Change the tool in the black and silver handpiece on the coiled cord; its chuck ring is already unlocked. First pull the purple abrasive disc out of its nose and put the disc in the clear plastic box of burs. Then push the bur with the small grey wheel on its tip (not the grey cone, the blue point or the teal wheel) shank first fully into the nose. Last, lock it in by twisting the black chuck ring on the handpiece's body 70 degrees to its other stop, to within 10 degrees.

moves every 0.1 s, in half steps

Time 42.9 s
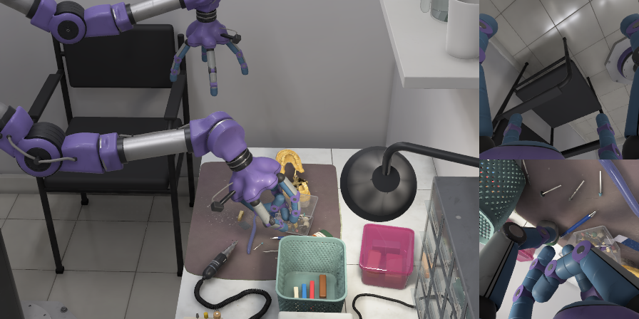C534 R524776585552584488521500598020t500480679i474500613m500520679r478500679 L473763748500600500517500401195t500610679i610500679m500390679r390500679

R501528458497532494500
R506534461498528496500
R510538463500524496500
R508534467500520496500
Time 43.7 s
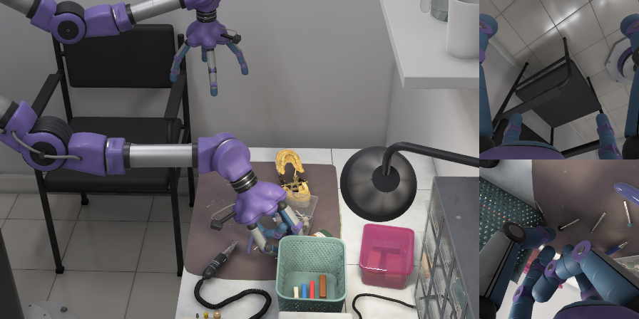C534 R526786573551582474546500589020t500480679i474500613m500520679r478500679 L473763748500600500517500401195t500610679i610500679m500390679r390500679

hold
hold
R500504498
R502508498
R504510496
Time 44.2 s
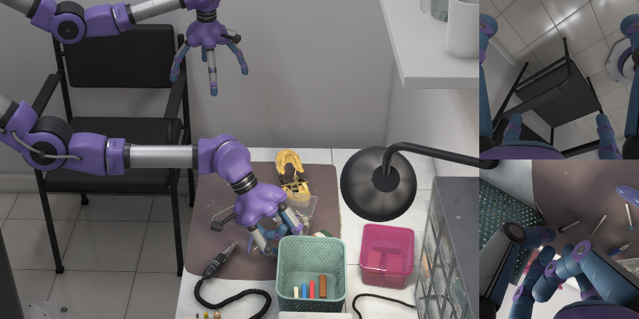C534 R526787573551582474545501589020t500480679i474500613m500520679r478500679 L473763748500600500517500401195t500610679i610500679m500390679r390500679

R506512495
R505516493
R505514493
R503512494
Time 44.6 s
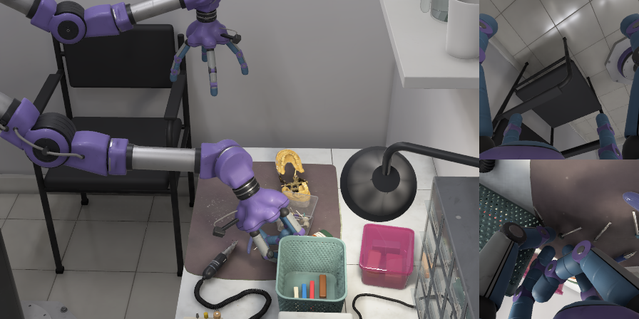C534 R527790571551582474545501589020t500480679i474500613m500520679r478500679 L473763748500600500517500401195t500610679i610500679m500390679r390500679

R502508496
R502506498
R502506500
hold
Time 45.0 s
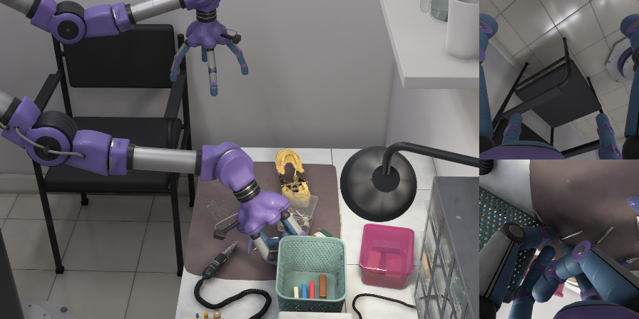C534 R528791571551582473545501589020t500480679i474500613m500519679r478500679 L473763748500600500517500401195t500610679i610500679m500390679r390500679

Rt500501499
Rt500502499m500501501
Rt500503498
Rt500501500m501502501
Rt500499501m502503502
Rt500502501m502500501
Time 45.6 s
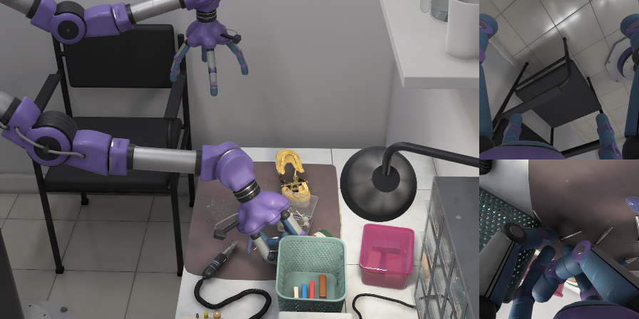C534 R528791571551582474545500589017t500482678i474500613m499519679r478500679 L473763748500600500517500401195t500610679i610500679m500390679r390500679

Rt500502501m502498500
hold
Rt500502501m503498500
Rm503498500
Rt500502501m503498500
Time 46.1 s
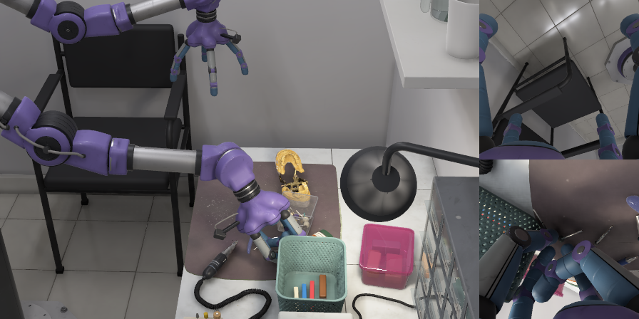C534 R528791571551582474545500589013t500485679i474500613m500517679r478500679 L473763748500600500517500401195t500610679i610500679m500390679r390500679

Rt500502501m502498500
Rt500502500m502498500
Rt500502500m501498500
Rt500503500m500498500
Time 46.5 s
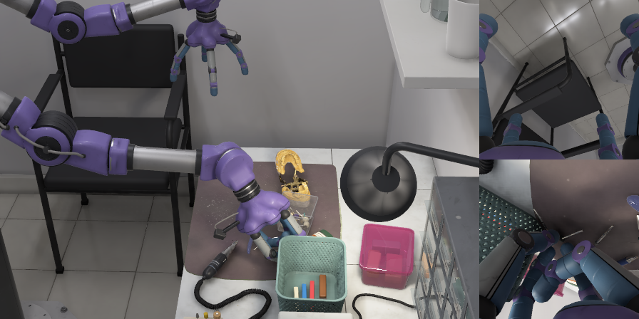C534 R528791571551582473545501589009t500487680i474500613m501515679r478500679 L473763748500600500517500401195t500610679i610500679m500390679r390500679

hold
hold
Rt500501499m499498500
Rt500499499m498498500
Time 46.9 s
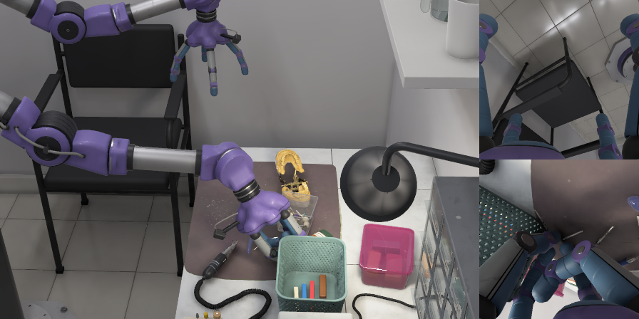C534 R527791571551582473545501589005t500489680i474500613m500514679r478500679 L473763748500600500517500401195t500610679i610500679m500390679r390500679

Rt500497500m498498500
R498502502t500498500m499498500
R498500502t500502499m501497500
Rt500507496m501497499
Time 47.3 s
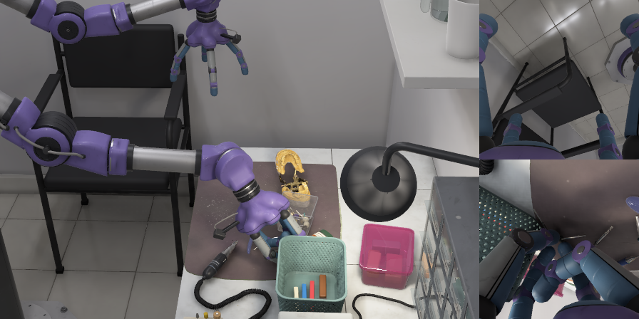C534 R527791571551582473545501589005t500487680i474500613m499512680r478500679 L473763748500600500517500401195t500610679i610500679m500390679r390500679

R500498500t500508496m501498499
R500494500t500508496m502497498
R500494500t500508496m503496498
R500494502t500504497
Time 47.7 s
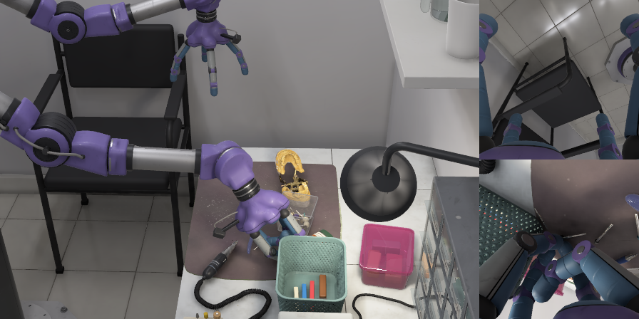C534 R527790571551582474545501589000t500495676i474500613m500511679r478500679 L473763748500600500517500401195t500610679i610500679m500390679r390500679

R496492502t500500499m500498499
R493490505t500498500m500498499
R491490507t500499500
R491492511t500501499
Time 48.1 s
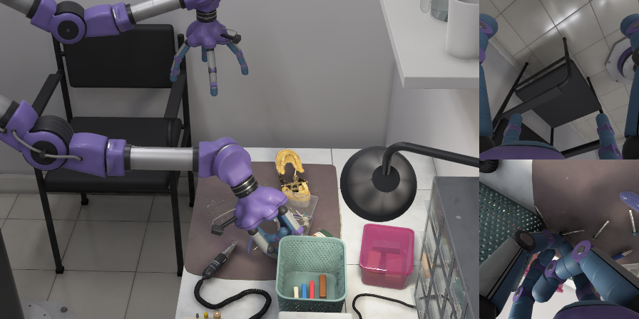C534 R526788572551582474545501589000t500493676i474500613m500511679r478500679 L473763748500600500517500401195t500610679i610500679m500390679r390500679

R493492509m500499500
R494496505
R498498502t500502499
Rm500499499
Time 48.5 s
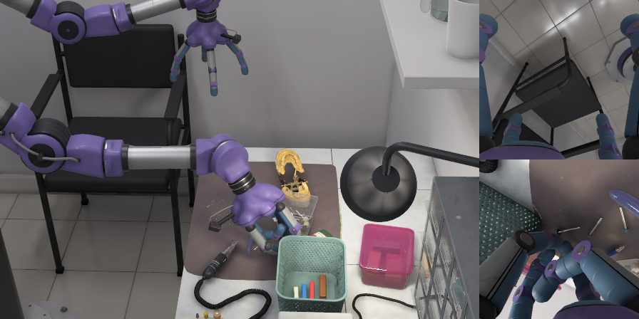C534 R525787573551582474545501589000t500494676i474500613m500511680r478500679 L473763748500600500517500401195t500610679i610500679m500390679r390500679

R500498500
hold
hold
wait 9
R500502500502502502500
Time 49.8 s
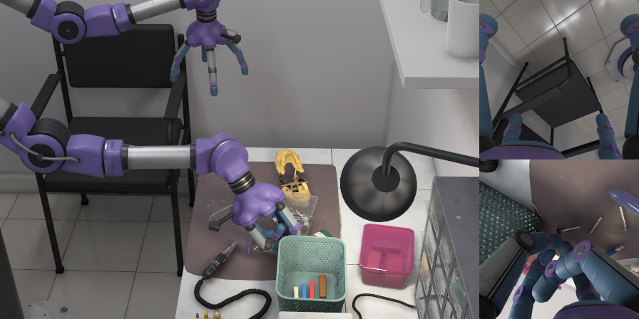C534 R525787573551582474546500589000t500494676i474500613m500511679r478500679 L473763748500600500517500401195t500610679i610500679m500390679r390500679

R500502500502508502500
R500504500502516504500
R500508500503520508500
R500508500505522507500
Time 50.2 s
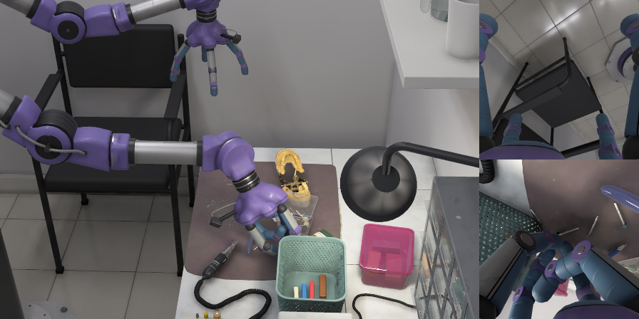C534 R525788573544584470556500583000t500494676i474500613m500511679r478500679 L473763748500600500517500401195t500610679i610500679m500390679r390500679

R500508500505520506500
R498508500502512504500
R500508500500506504500
R500510500
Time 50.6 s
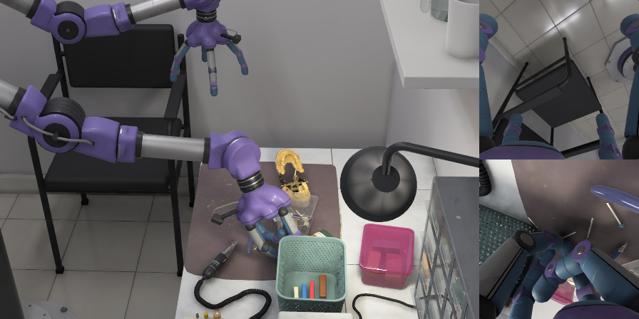C534 R524790573539586468563501578000t500494676i474500613m500511679r478500679 L473763748500600500517500401195t500610679i610500679m500390679r390500679

R502506500
R498506498500500500500
hold
R500502500
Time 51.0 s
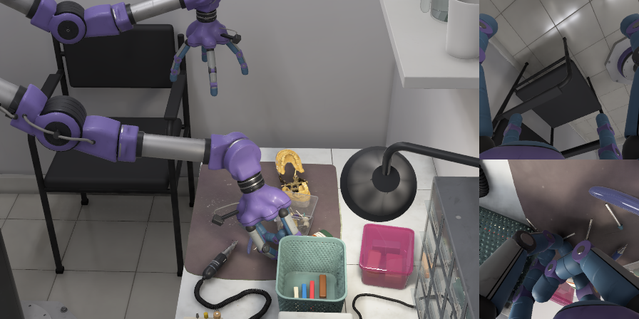C534 R524791573540586468563500578000t500494676i474500613m500511679r478500679 L473763748500600500517500401195t500610679i610500679m500390679r390500679

Rm500497499
Rm500496499
Rm501495498
Rt500498500m501499499
Rm501504501
Rt500500499m501505501
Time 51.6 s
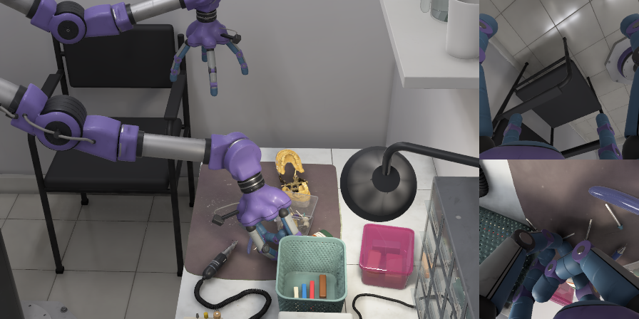C534 R524791573540586468563500578000t500492676i474500613m500510679r478500679 L473763748500600500517500401195t500610679i610500679m500390679r390500679

Rm502505501
Rm502505501
Rm502505501
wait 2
Rm502501502
Rm501497500
Rm501495499
Rm501495499
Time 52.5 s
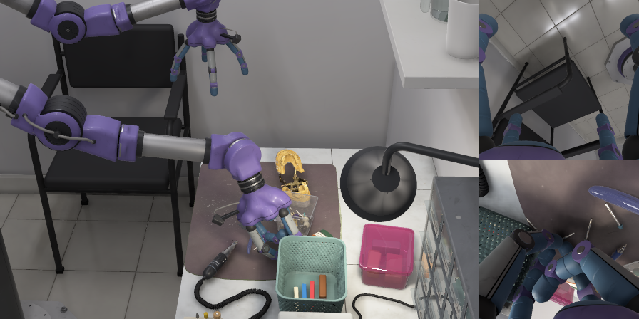C534 R524791573540586468563500578000t500493675i474500613m500512679r478500679 L473763748500600500517500401195t500610679i610500679m500390679r390500679

hold
Rt500491502m501504500
Rm500505501
Rt500491502m500505501
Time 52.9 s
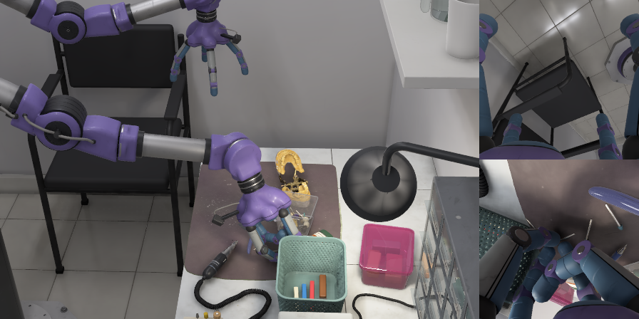C534 R524791573539586468563500578006t500486677i474500613m500511678r478500679 L473763748500600500517500401195t500610679i610500679m500390679r390500679

Rt500497500m500505501
Rt500500498m501505500
Rt500502498m501505501
Rm501506501
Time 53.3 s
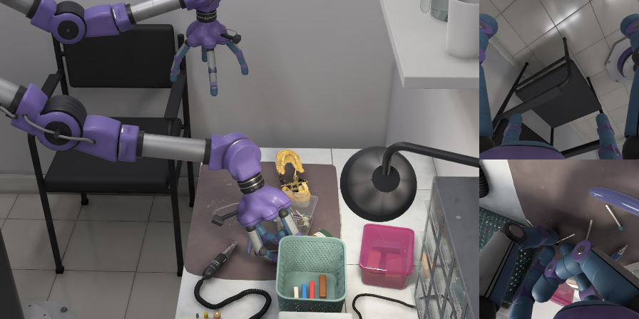C534 R524791573539586468563500578012t500484675i474500613m500515678r478500679 L473763748500600500517500401195t500610679i610500679m500390679r390500679

Rt500500501m501505501
Rt500498502m501505502
Rt500496503m501502502
Rm501498501
Rm501495500
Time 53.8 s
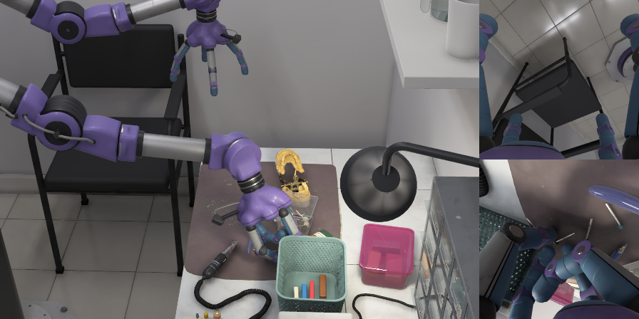C534 R524791573540586468563500578017t500481678i474500613m500517679r478500679 L473763748500600500517500401195t500610679i610500679m500390679r390500679

Rm501495499
Rm501494498
R500498498
R500492498m501499499
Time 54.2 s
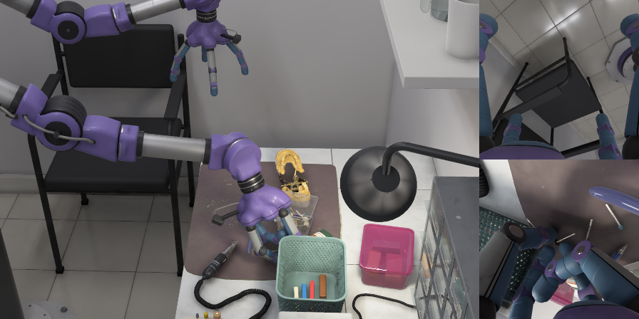C534 R524791573539586468563500578012t500481679i474500613m501512678r478500679 L473763748500600500517500401195t500610679i610500679m500390679r390500679

R502486498498500496500m500503500
R506486497495500493500m499505501
R511490495491500489500
R515498492488500485500m499503501
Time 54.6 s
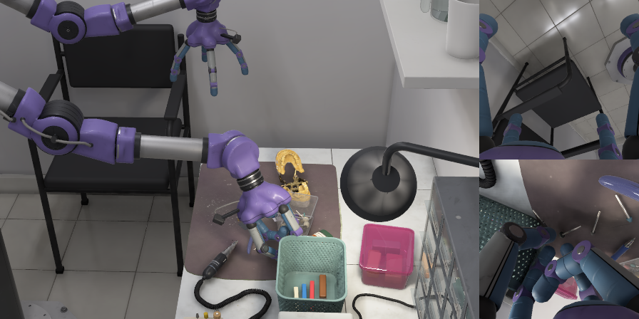C534 R526788572545582464563500578016t500481679i474500613m500516678r478500679 L473763748500600500517500401195t500610679i610500679m500390679r390500679

R513504492488500485500
R509502495491500489500
R506500497495500493500
hold
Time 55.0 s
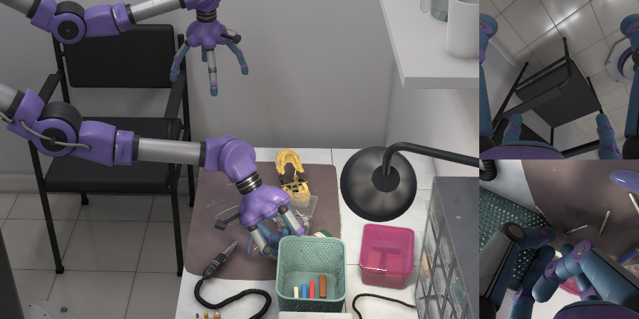C534 R528788570550577460563500578017t500481679i474500613m500517679r478500679 L473763748500600500517500401195t500610679i610500679m500390679r390500679

hold
hold
Rt500506501m500495500
hold
Rt500506500
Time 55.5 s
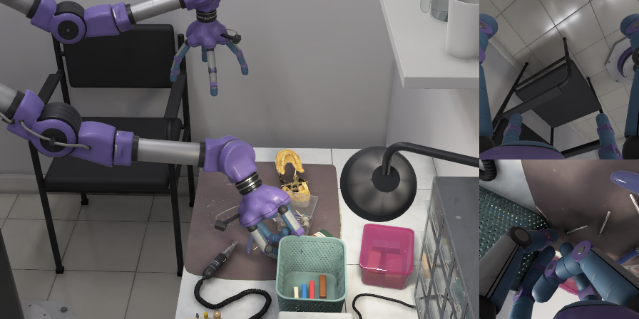C534 R528788570550576460563500578008t500486680i474500613m500513679r478500679 L473763748500600500517500401195t500610679i610500679m500390679r390500679

hold
hold
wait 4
R498504500
R498506498
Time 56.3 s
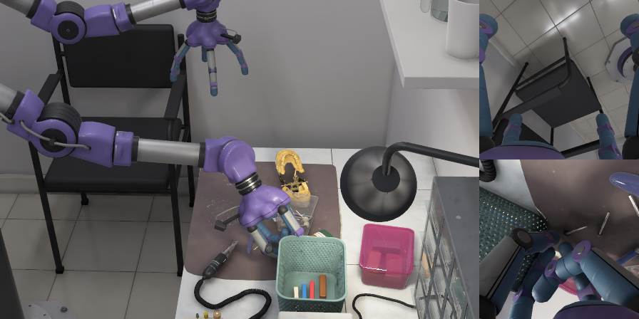C534 R528789570550576460563500578005t500488679i474500613m500512679r478500679 L473763748500600500517500401195t500610679i610500679m500390679r390500679

R500510498
R500510500
R500508500r500499500
R500504500
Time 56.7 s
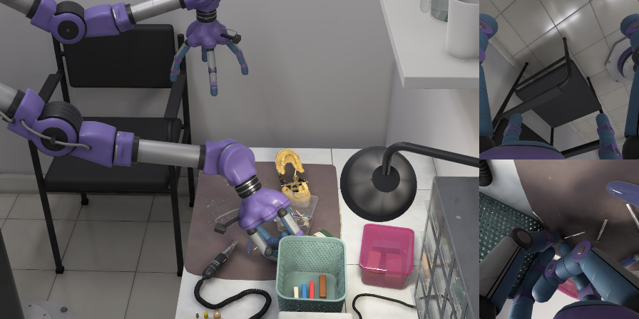C534 R528791570550576460563500578005t500488679i474500613m500512679r478500679 L473763748500600500517500401195t500610679i610500679m500390679r390500679

R500504500
R500504500t500501499
R500502500500492500500t500503498
R500500500500486500500t500503497
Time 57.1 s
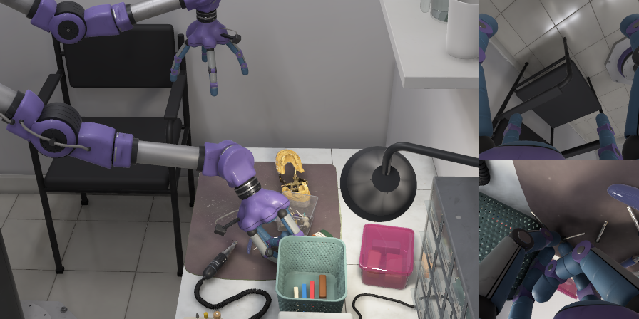C534 R528791570552576461560500580003t500490678i474500613m500512679r478500679 L473763748500600500517500401195t500610679i610500679m500390679r390500679

R498500496500480500500t500503497
R500500498500478500500
R500502496500478500500t500501499
R500500498500482500500
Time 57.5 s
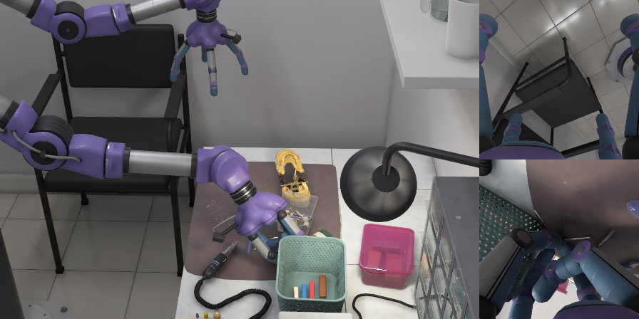C534 R528791570557576470547500588000t500492675i474500613m500512679r478500679 L473763748500600500517500401195t500610679i610500679m500390679r390500679

R498500498500486500500t500501500
R496500500500488500500
R494500501500488500500
R492500503500486500500
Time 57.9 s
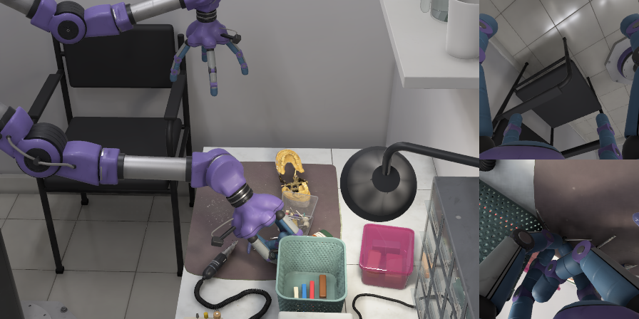C534 R527791571559577475538501592000t500493675i474500613m500512679r478500679 L473763748500600500517500401195t500610679i610500679m500390679r390500679

R490502503500484500500
R490502501502482500500
R488500499502476500500
R486500500500472500500
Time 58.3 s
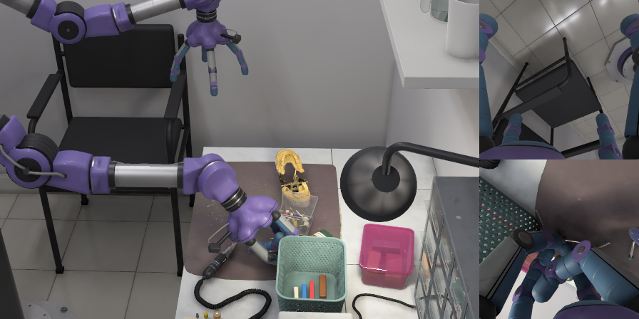C534 R525791571562577485523500597000t500493675i474500613m500512679r478500679 L473763748500600500517500401195t500610679i610500679m500390679r390500679

R486500502500468500500
R488500499500468500500
R488500497500470500500
R488500497502472500500
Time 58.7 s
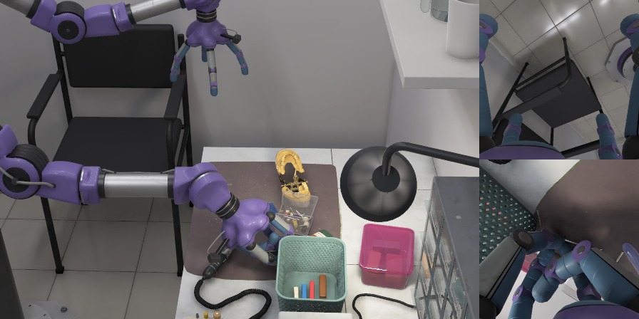C534 R522791572564577499501501600000t500493675i474500613m500512679r478500679 L473763748500600500517500401195t500610679i610500679m500390679r390500679

R488500497502476500500
R489500495500480500500
hold
hold
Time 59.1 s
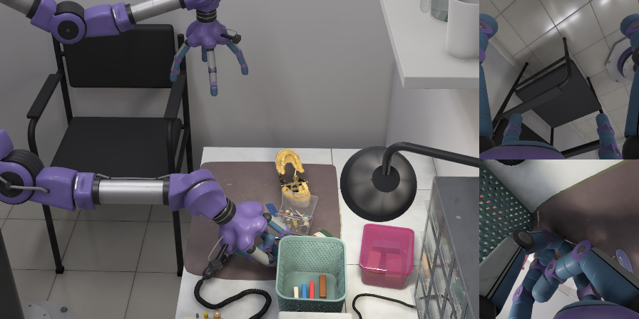C534 R520791572564576506489501599000t500493675i474500613m500512679r478499679 L473763748500600500517500401195t500610679i610500679m500390679r390500679

hold
hold
hold
Rt500491502m500505501
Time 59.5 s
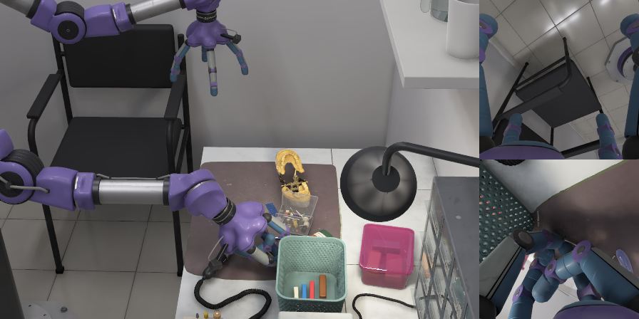C534 R520791572564577506490501599000t500493675i474500613m500512679r478499679 L473763748500600500517500401195t500610679i610500679m500390679r390500679

hold
Rt500491502m500505501
Rt500497500m500505501
Rt500500498m500505500
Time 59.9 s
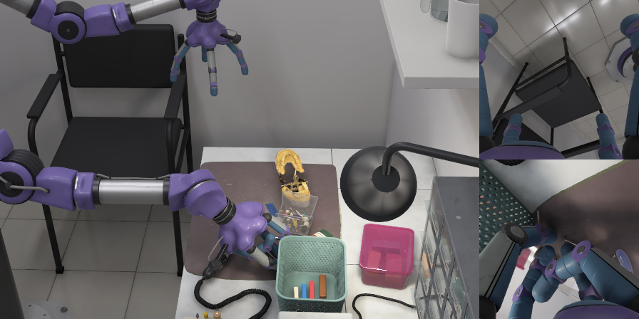C534 R520791571564577506490501599015t500483677i474500613m500518679r478499679 L473763748500600500517500401195t500610679i610500679m500390679r390500679

Rt500502497m501505500
Rt500501500m501502500
Rt500499502m500499500
Rt500497503m500495500
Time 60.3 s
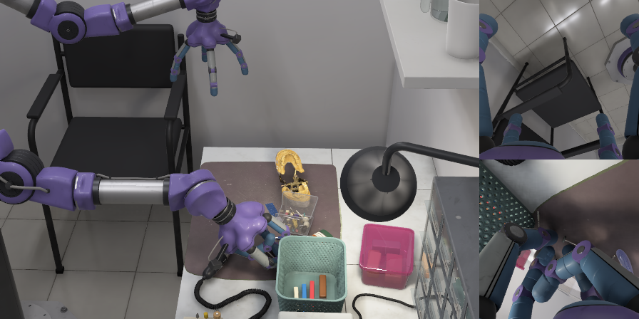C534 R520791571564577506490501599017t500484677i474500613m500520679r478499679 L473763748500600500517500401195t500610679i610500679m500390679r390500679

Rt500496503
Rm500494499
hold
Rm500500499
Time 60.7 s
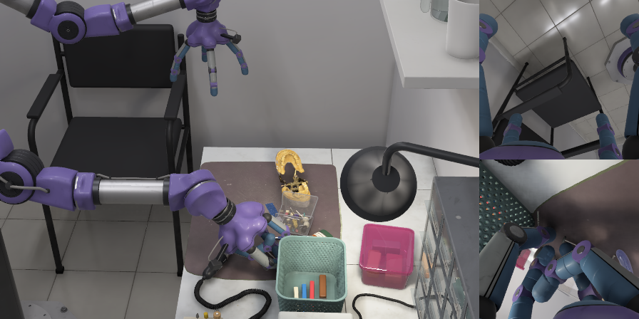C534 R520791571564577506490501599014t500480679i474500613m500514679r478499679 L473763748500600500517500401195t500610679i610500679m500390679r390500679

R500496500t500500499m500503500
R500492500
R500488500500504500500t500500499
R498486500502510500500t500500501
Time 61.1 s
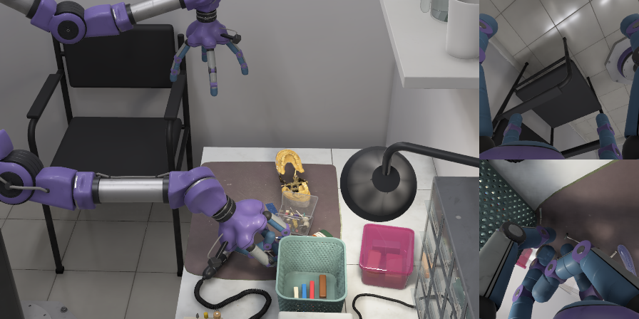C534 R520789571564577505492500600017t500480678i474500613m500517679r478499679 L473763748500600500517500401195t500610679i610500679m500390679r390500679

R498488502502520500500t500500501
R500494504502530500500
R501498506504536500500
R500496504504538500500
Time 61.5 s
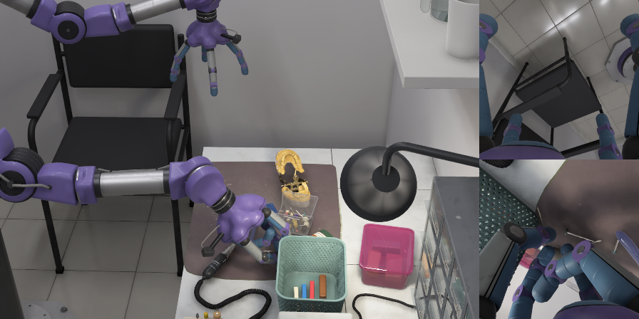C534 R520788572564576493514498599017t500480679i474500613m500517679r478499679 L473763748500600500517500401195t500610679i610500679m500390679r390500679

R500496502502538500500
R500498504502538500500
R498498504502540500500
R500498504502540500500
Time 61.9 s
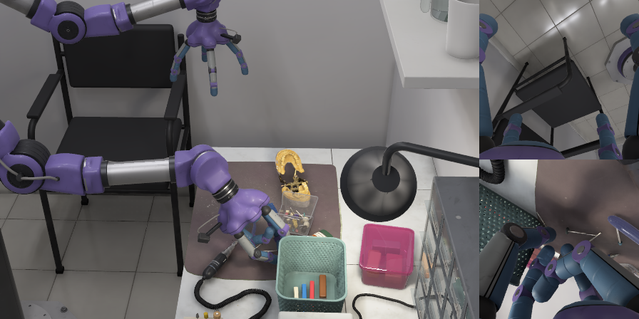C534 R520787572560577476542496591017t500480679i474500613m500517679r478499679 L473763748500600500517500401195t500610679i610500679m500390679r390500679

R501500506502538500500
R500500504502538500500
R500500504504540500500
R500500504504540500500
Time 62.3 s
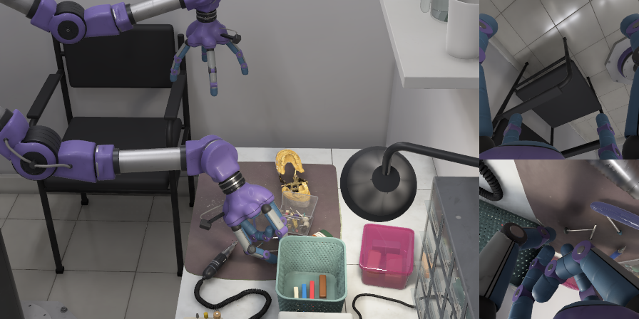C534 R520787572551577462566493575017t500480679i474500613m500517679r478499679 L473763748500600500517500401195t500610679i610500679m500390679r390500679

R500502504502538500500
R500502502502538500500
R500502502502536502500
R502502502502534502500
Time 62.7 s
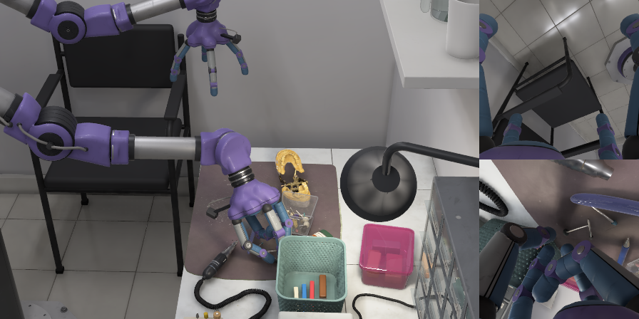C534 R519788572539578451584492554017t500480679i474500613m500517679r478499679 L473763748500600500517500401195t500610679i610500679m500390679r390500679

R500506502502524500500
R500510502502512500500
R498512500
R500508500500502500500
